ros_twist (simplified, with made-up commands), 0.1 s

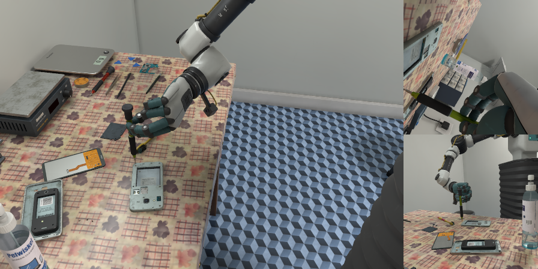R 293 -574 124, 89 -40 -22, 41 91 1, 4, tips 15 37 124, 24 56 125, 6 57 125, -10 37 58, -21 40 53. Camera 508 -36 577, -45 -62 -65, -82 58 1

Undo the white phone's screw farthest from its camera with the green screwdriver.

twist: {linear: {x: 0.006, y: 0.006, z: 0.017}, angular: {x: 0.01, y: -0.02, z: -0.64}}
gripper: {position: 0.000}
thumb: {thumb_x: 0.000, thumb_y: 0.000, thumb_z: 0.000}
index: {index_x: 0.000, index_y: 0.000, index_z: 0.000}
middle: {middle_x: 0.000, middle_y: 0.000, middle_z: 0.000}
ring: {ring_x: 0.000, ring_y: 0.000, ring_z: 0.000}
little: {little_x: 0.000, little_y: 0.000, little_z: 0.000}
